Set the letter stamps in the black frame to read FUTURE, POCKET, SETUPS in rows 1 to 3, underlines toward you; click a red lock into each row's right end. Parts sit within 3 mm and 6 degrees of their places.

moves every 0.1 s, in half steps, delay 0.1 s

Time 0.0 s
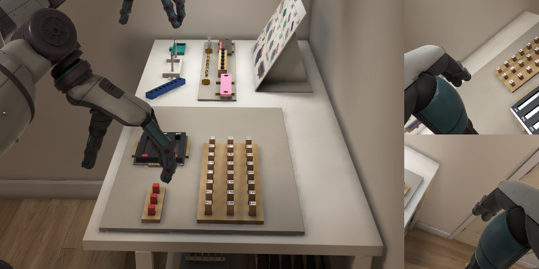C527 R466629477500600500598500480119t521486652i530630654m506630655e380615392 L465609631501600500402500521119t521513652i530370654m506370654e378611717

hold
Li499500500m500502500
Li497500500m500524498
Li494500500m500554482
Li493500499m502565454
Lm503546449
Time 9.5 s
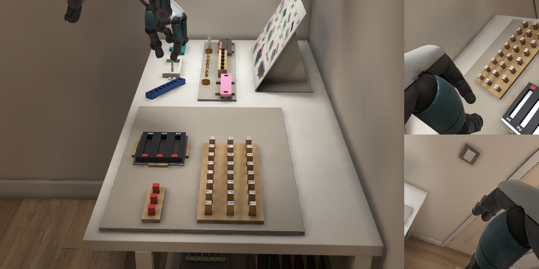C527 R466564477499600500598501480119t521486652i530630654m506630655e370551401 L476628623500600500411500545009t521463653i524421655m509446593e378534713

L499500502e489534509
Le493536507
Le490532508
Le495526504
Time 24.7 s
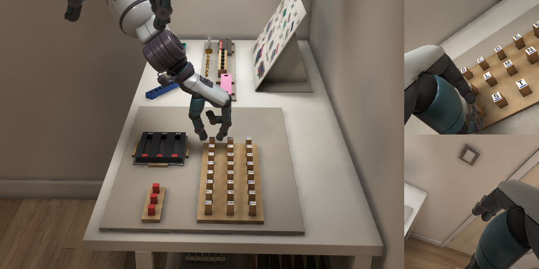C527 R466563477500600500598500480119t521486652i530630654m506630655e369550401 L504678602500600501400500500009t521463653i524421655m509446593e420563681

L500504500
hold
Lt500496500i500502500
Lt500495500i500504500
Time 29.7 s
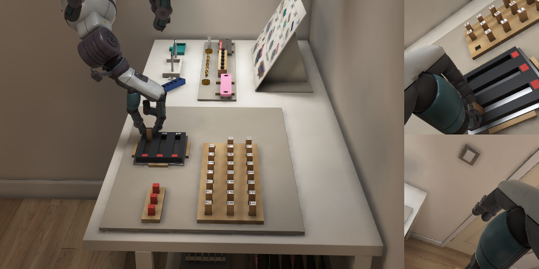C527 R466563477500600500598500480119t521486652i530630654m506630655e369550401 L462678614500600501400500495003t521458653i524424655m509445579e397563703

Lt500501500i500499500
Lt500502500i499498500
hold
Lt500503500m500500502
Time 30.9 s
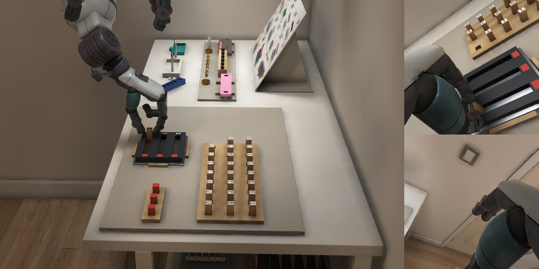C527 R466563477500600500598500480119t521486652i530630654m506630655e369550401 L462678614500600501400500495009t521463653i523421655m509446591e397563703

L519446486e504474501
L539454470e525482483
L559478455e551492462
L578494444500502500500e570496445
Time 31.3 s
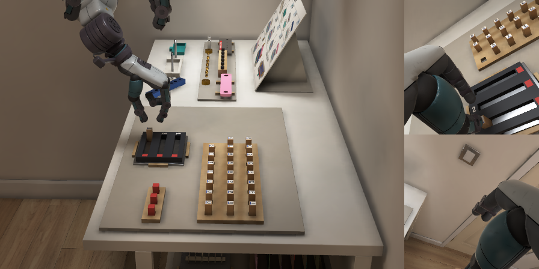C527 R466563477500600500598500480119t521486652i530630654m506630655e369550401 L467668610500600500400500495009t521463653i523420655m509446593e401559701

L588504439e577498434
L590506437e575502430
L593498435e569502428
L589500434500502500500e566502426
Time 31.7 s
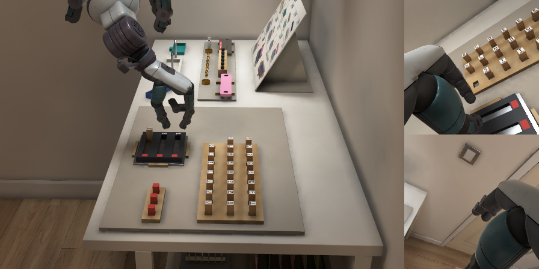C527 R466563477500600500598500480119t521486652i530630654m506630655e369550401 L485668598500600500400500496009t521463653i523420655m509446593e416558687

L588504436500504500500e561504425
L591502435e558504423
L591502435499502497500e555506421
L591502435499502497500e550506420
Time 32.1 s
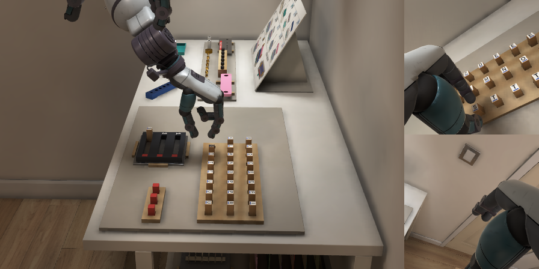C527 R466563477500600500598500480119t521486652i530630654m506630655e369550401 L503668585499600500400499498009t521463653i523420655m509446593e428559671

L588504436e545508417
L582502441e540510421
L571504451499502497500e532512430
L552516465
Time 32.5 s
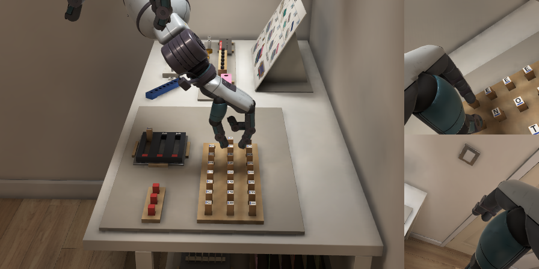C527 R466563477500600500598500480119t521486652i530630654m506630655e369550401 L521669573499600500400499499009t521463653i523420655m509446593e437561654

L534524477
L517524489
L504516498
hold
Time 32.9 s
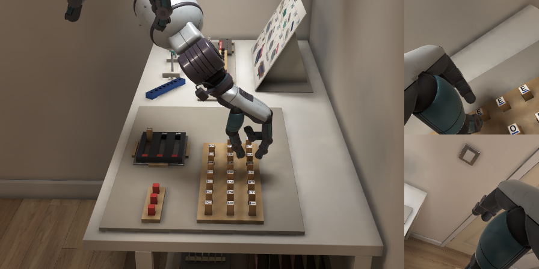C527 R466563477499600500598501480119t521486652i530630654m506630655e369550401 L527673568500600500400500500009t521463653i523420655m509446593e439564649

hold
hold
hold
hold
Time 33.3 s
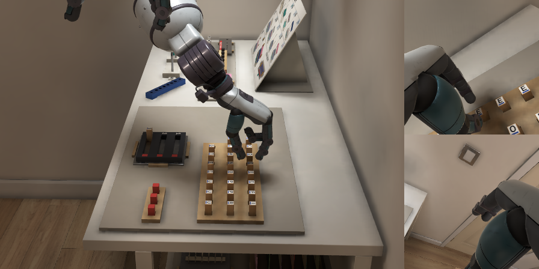C527 R466563477500600500598500480119t521486652i530630654m506630655e369550401 L527673568500600500400500500009t521463653i523420655m509446593e439564649

L501514498
L501528498
L500534500
L502524501e502510489
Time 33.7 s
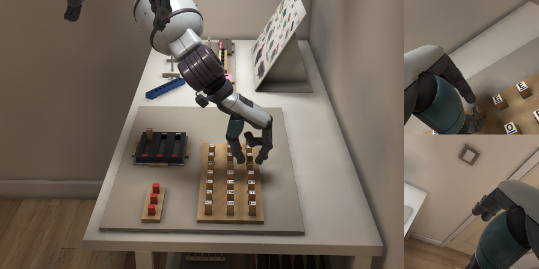C527 R466563477499600500598501480119t521486652i530630654m506630655e369550401 L527678568500600500400500500009t521463653i523420655m509446593e439567648

L500514500e503502492
hold
hold
Lt501499500i500501500
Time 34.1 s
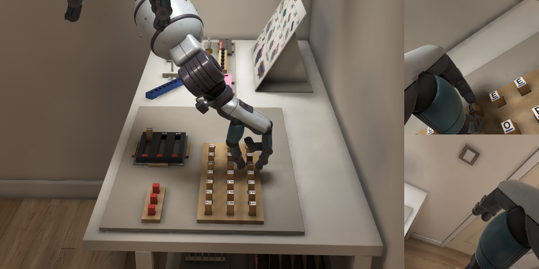C527 R466563477499600500598501480119t521486652i530630654m506630655e369550401 L527680568500600500400500500009t521463653i523420655m509446593e439568647

Lt500496500i500504500
hold
Li500504500
Lt500497500i500504500
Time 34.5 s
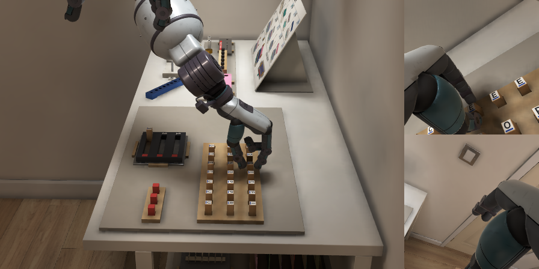C527 R466563477500600500598500480119t521486652i530630654m506630655e369550401 L527680568500600500400500500004t521459653i524424655m509446593e439567647

Lt500497500i500504500
Lt500501500i500501500
Lt501498499i501503499m500500499
L500500500t501494498i501506498m500500496
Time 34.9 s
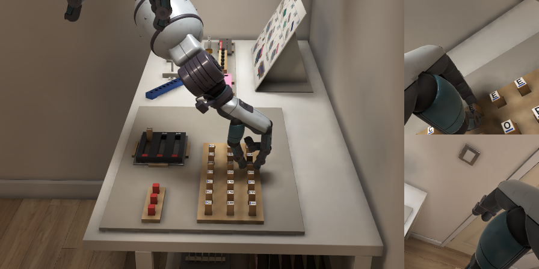C527 R466563477500600500598500480119t521486652i530630654m506630655e369550401 L527679568500600500400500500003t521459653i524426655m509446593e439567647

Lt501491497i501508497
L500498500t501492498m500500496
L500486500i501508498m500500496
L500470500m500500496
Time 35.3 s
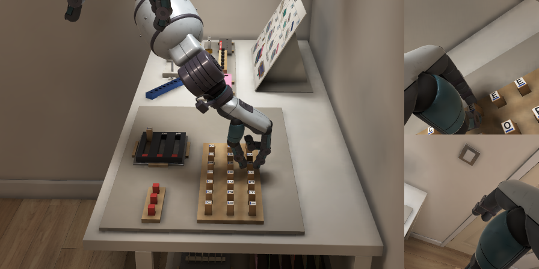C527 R466563477500600500598500480119t521486652i530630654m506630655e369550401 L527679568500600500400500500001t521458652i524427654m509446588e439567647

L496448502m500500496
L488436507t501492498m500500496e495460526
L466444523502498501500e486460543
L440466540m500500496e475472563
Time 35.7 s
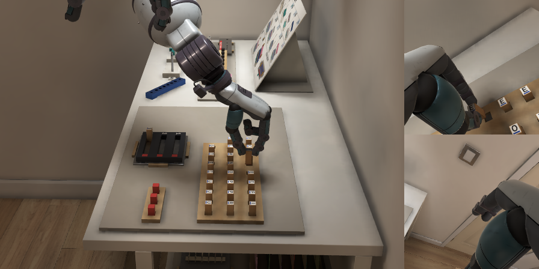C527 R466563477500600500598500480119t521486652i530630654m506630655e369550401 L526669569501600500400501500001t521458652i524427655m509446583e438562651

L419488554e463486578
L410498560500498500500e457490584
L404500561499496502500m500499498e452492583
L402504562499496502500e450496580
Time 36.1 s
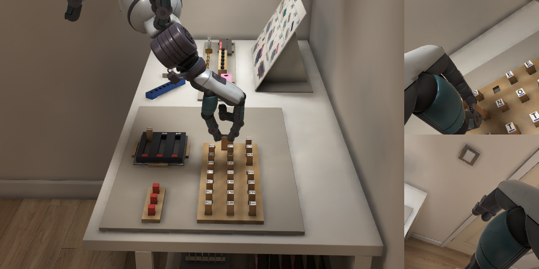C527 R466563477500600500598500480119t521486652i530630654m506630655e369550401 L507666581501600500400501498001t521458652i524427655m509445580e429558669

L402504562501496503500e445498579
L404502561501496503500e443498575
L402504562501496503500e440500573
L402504562e435502572
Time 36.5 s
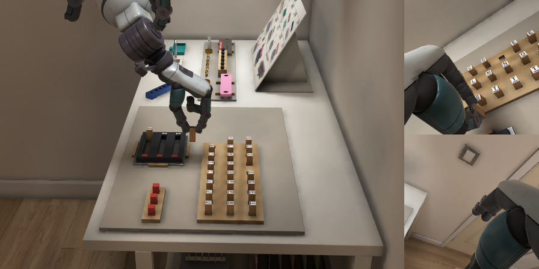C527 R466563477499600500598501480119t521486652i530630654m506630655e369550401 L487666593500600500400500495001t521458652i524427655m509445579e418558685

L403502563500498500500e432502570
L407504561e430504566
L417512553501498503500e438506555
L432524541501498503500e452508540
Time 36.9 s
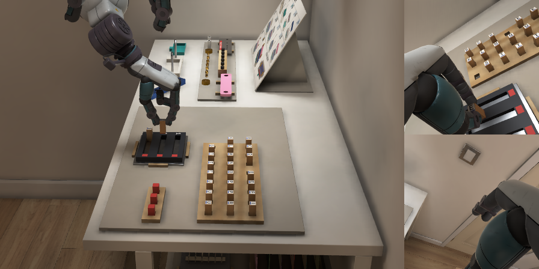C527 R466563477500600500598500480119t521486652i530630654m506630655e369550401 L468667605501600500400501494001t521458652i524427655m509445579e404559698

L456536526e475512520
L477540513e494514506
L495524504
hold
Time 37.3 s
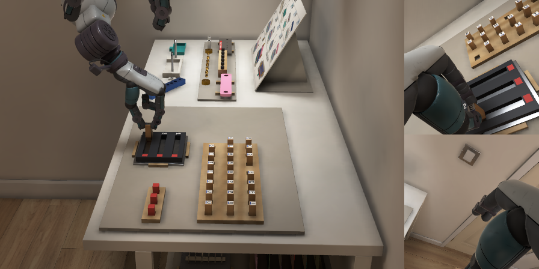C527 R466563477500600500598500480119t521486652i530630654m506630655e369550401 L462673609500600500400500493001t521458652i524427655m509445579e401561701

hold
hold
hold
L503502499500504500500
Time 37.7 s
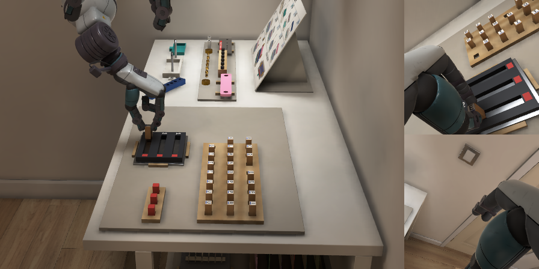C527 R466563477500600500598500480119t521486652i530630654m506630655e369551401 L462673609500600500400500493001t521458652i524427655m509445579e401561701

L504504501500506500500
L504506501
L502506501
L500508500
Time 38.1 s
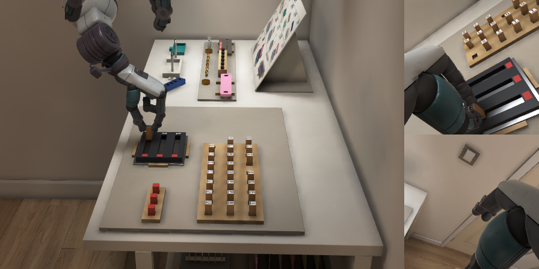C527 R466563477500600500598500480119t521486652i530630654m506630655e369551401 L463674609500600501400500496001t521458652i524427655m509445579e401561701

L497510501
L499514502
L501514503
L501512506
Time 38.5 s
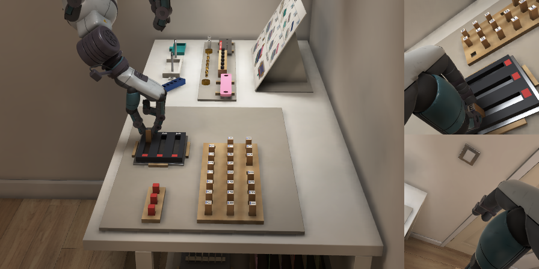C527 R466563477500600500598500480119t521486652i530630654m506630655e369551401 L462677609500600500400500496001t521458652i524427655m509445579e401563700

L501510506
L499508504
hold
hold
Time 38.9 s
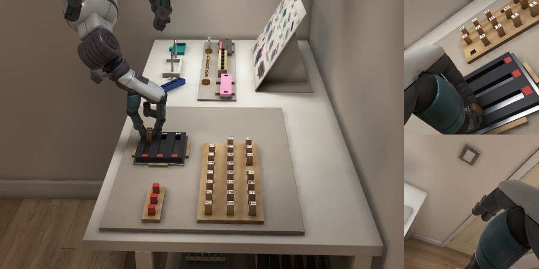C527 R466563477500600500598500480119t521486652i530630654m506630655e369550401 L462678610500600500400500496001t521458652i524427655m509445579e401563700

L501502503
hold
hold
hold
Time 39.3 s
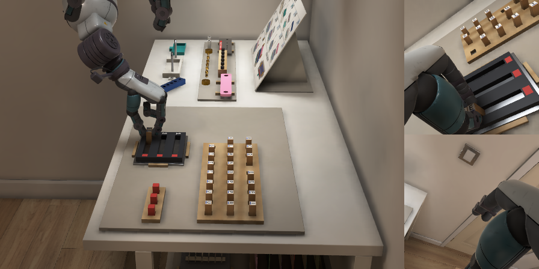C527 R466563477500600500598500480119t521486652i530630654m506630655e369551401 L462678610500600500400500496001t521458652i524428655m509445579e401563700

Lt501495499i501505498
Lt500499500i500501500
Lt500501500i500499500
hold
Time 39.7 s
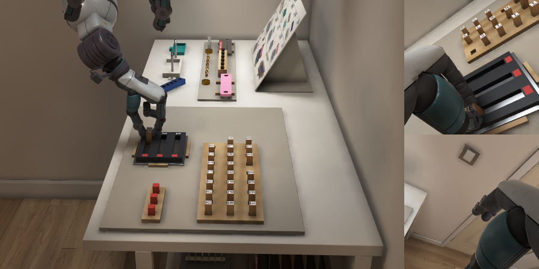C527 R466563477500600500598500480119t521486652i530630654m506630655e369551401 L462678610500600500400500496003t521459653i524426655m509445579e401563700

Lt500501500i500499500
hold
Lt500503500i499497500
hold
Li499497500m500500502
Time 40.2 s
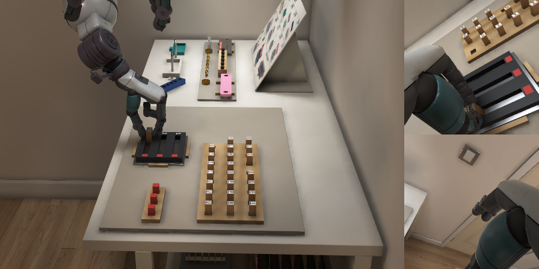C527 R466563477500600500598500480119t521486652i530630654m506630655e369551401 L462678610500600500400500496006t521461653i524424655m509445579e401563700

Li500497500
Lm500501509
Li500499500m500501506
Lm500503506
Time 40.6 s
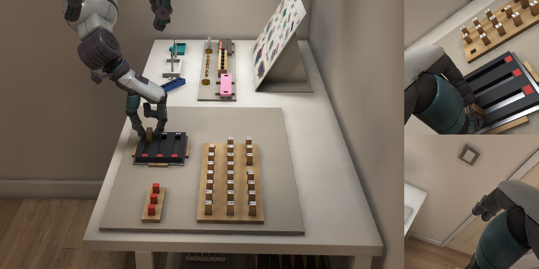C527 R466563477500600500598500480119t521486652i530630654m506630655e369551401 L462678610500600500400500496009t521463653i524421655m509446585e401563700

L503500499m500501505
L503494499
L500476500
L502460497m499499502e492480509
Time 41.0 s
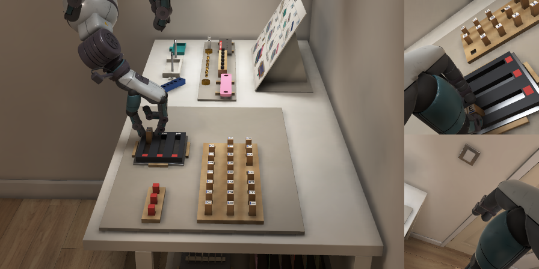C527 R466563477500600500598500480119t521486652i530630654m506630655e369551401 L463678610500600500400500496008t521463653i523421655m509447590e401563700

L513448487e502476501
L530450469m500499502e522478485
L549472448e549488463
L566492433500502500500e567496441
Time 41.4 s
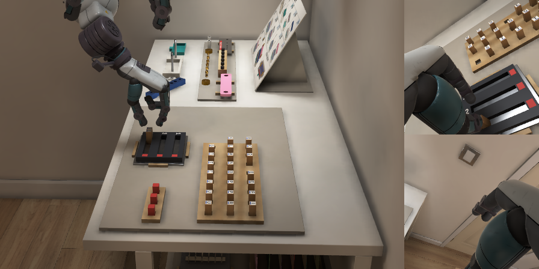C527 R466563477500600500598500480119t521486652i530630654m506630655e369550401 L466668606500600500400500496009t521463653i523421655m509446592e404559698

L575502423e576502428
L579504420500502500500e575504423
L577504419500502500500e572504420
L576502421e567504420
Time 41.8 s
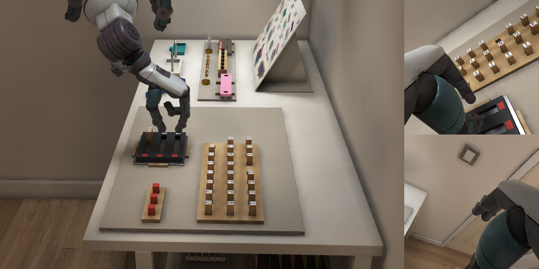C527 R466563477499600500598501480119t521486652i530630654m506630655e369550401 L482668591499600500400499497009t521463653i523421655m509446593e419559683

L575502420501504498500e560504420
L571504425e555506421
L566504433e543506430
L551512448e533510443
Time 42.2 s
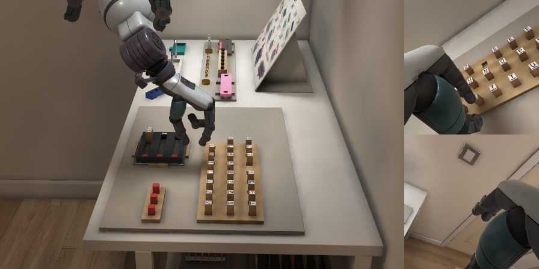C527 R466563477500600500598500480119t521486652i530630654m506630655e369550401 L495669577499600501400499499009t521463653i523421655m509446593e429560670

L533520464498502499500e522516459
L518524481e511516476
hold
L503506499
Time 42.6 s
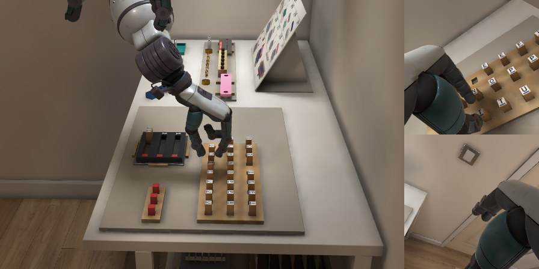C527 R466563477499600500598501480119t521486652i530630654m506630655e369550401 L503673569499600501400499500009t521463653i523421655m509446593e434562661

L502498501
hold
hold
L500510500
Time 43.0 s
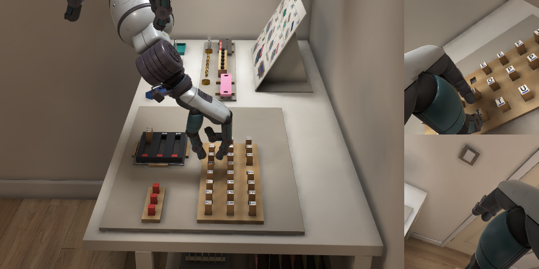C527 R466563477500600500598500480119t521486652i530630654m506630655e369550401 L503673569500600500400500500009t521463653i523421655m509446593e434563660

L497524501
L497534501501498498500
L499530502
L500518500
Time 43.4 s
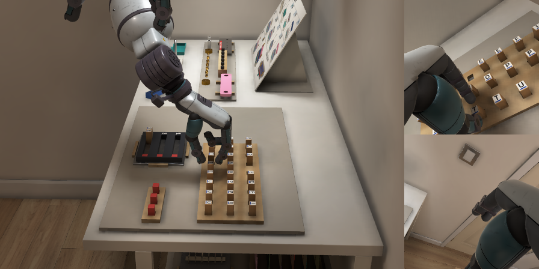C527 R466563477500600500598500480119t521486652i530630654m506630655e369550401 L503678569500600501400500499009t521463653i523421655m509446593e434567659

hold
hold
L500500500i500501500
Lt500497500i500504500
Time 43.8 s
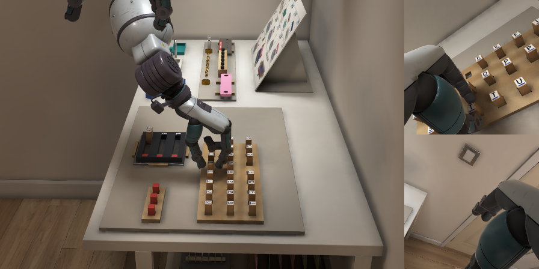C527 R466563477500600500598500480119t521486652i530630654m506630655e369550401 L503679569501600501400501499009t521463653i523421655m509446593e434567659

Li500505500
Lt500497500i500505500
Lt500497501i501505500
Li501506500
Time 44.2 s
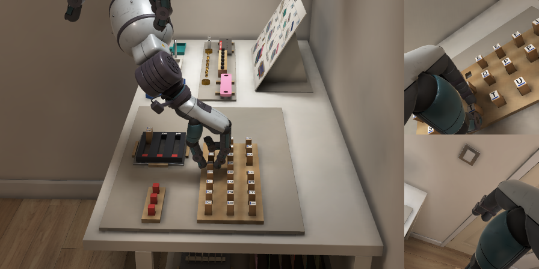C527 R466563477500600500598500480119t521486652i530630654m506630655e369550401 L503680569501600501400501499004t521460653i524425655m509446593e434567659

Lt501500500i500502499
Lt501496498i501505498m500500499
Lt501492497i501508497m500501496
Lt501491497i502509497
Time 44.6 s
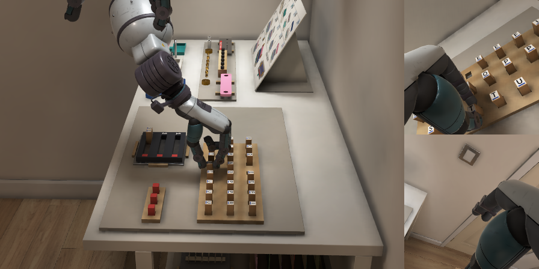C527 R466563477500600500598500480119t521486652i530630654m506630655e369550401 L503679569501600501400501499003t522460653i524428655m509446593e434567659

Lt500491497m500500496
L500490500m500500496
L500476500m500500496e498480506
L498454503t501492498m500500496e496468514
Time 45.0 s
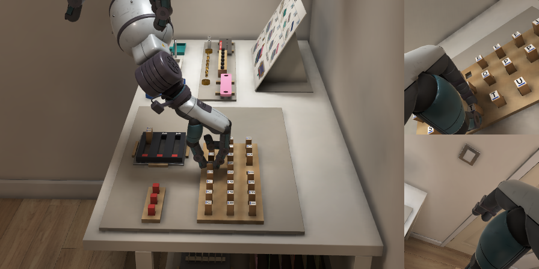C527 R466563477500600500598500480119t521486652i530630654m506630655e369550401 L503678569501600501400501499001t521459652i525428655m509446586e434566660

L493436507e492460523
L473442523m500500496e482466541
L452462543499498502500e471476558
L432484563e457486572
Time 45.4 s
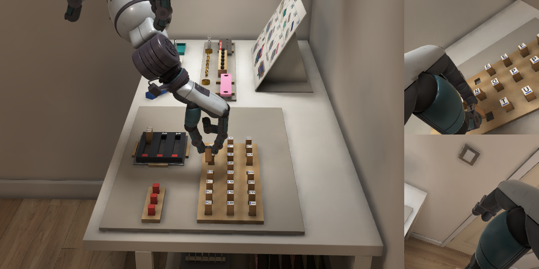C527 R466563476500600500598501480119t521486652i530630654m506630655e369551401 L500667572501600501400501499001t521459652i525428655m509446582e431559667

L421494572499496502500m500499498e448494578
L416498576500496500500e443496580
L413504577502494501500e439500577
L413502577t502492498m500499499e435500577
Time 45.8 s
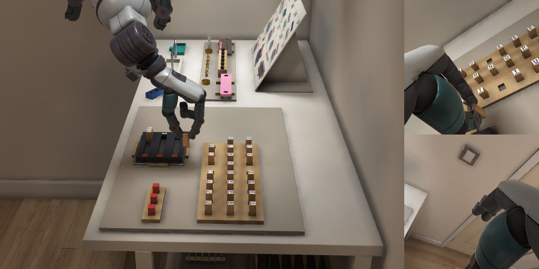C527 R466563477499600500598501480119t521486652i530630654m506630655e369551401 L483666586501600500400501497001t521459652i525428655m509445580e419559683

L417500575501496503500e429498575
L423510569e433504566
L434518560e441506552
L451532542e463512531
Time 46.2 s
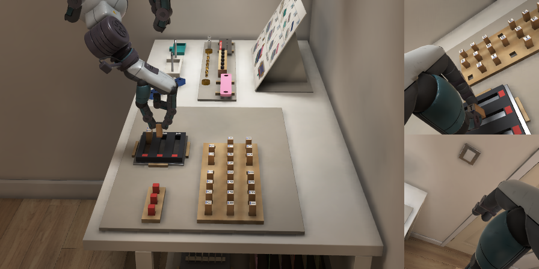C527 R466563477500600500598500480119t521486652i530630654m506630655e369550401 L469666599501600500400501494002t521459653i525428655m509444579e408559694

L474538521e486514510
L491528506
L499516502
L500504500500498500500
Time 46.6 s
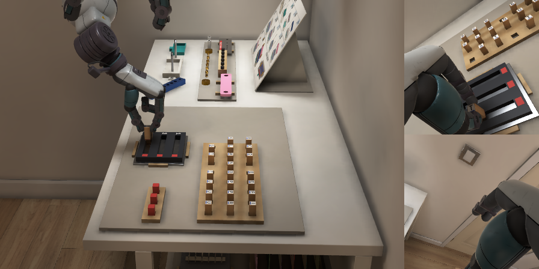C527 R466563477500600500598500480119t521486652i530630654m506630655e369550401 L462673605500600500400500494002t521459653i525428655m509444579e404561698

hold
hold
L500502500500498500500
hold
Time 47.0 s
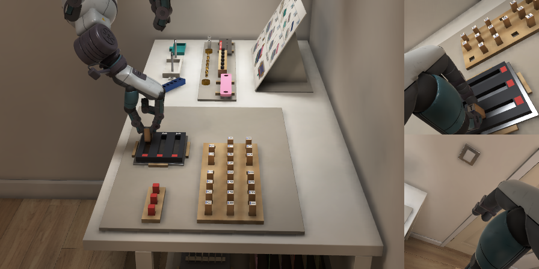C527 R466563477500600500598500480119t521486652i530630654m506630655e369550401 L462673605500600500400500493002t521459653i525428655m509444579e404562698

L502506501500498500500
L502506501t503491498
L500510500
L500510500
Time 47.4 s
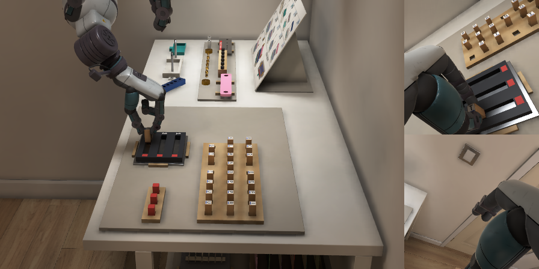C527 R466563477500600500598500480119t521486652i530630654m506630655e369550401 L462674605500600500400500492002t522459653i525428655m509444579e404562698

L499512502
L501514503
L499514504
L498510506
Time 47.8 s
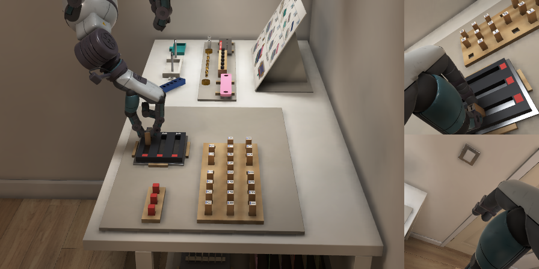C527 R466563477500600500598500480119t521486652i530630654m506630655e369550401 L462677605500600500400500492002t522459653i525428655m509444579e404563697

L501506506
L499504504
hold
hold
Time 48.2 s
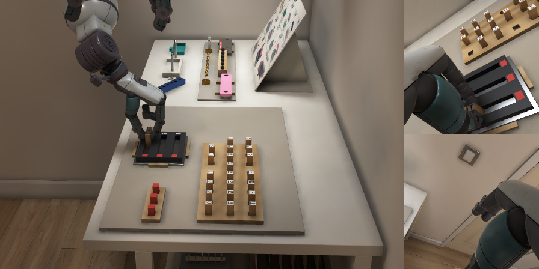C527 R466563477500600500598500480119t521486652i530630654m506630655e369550401 L462678606500600500400500492002t522458653i525428655m509444579e404564698

hold
Lt501496499i500505499
Lt500501500i500501500
Li500499500
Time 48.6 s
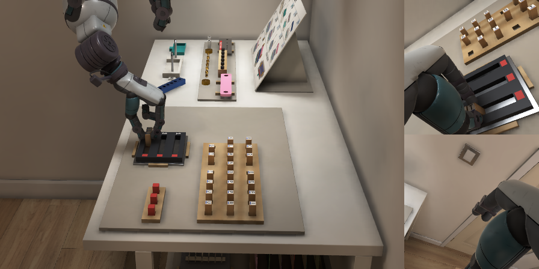C527 R466563477500600500598500480119t521486652i530630654m506630655e369550401 L462678606500600500400500492002t522458653i525427655m509444579e404564698

Lt500501500
Lt500501500i500499500
hold
Lt500503500i500497499
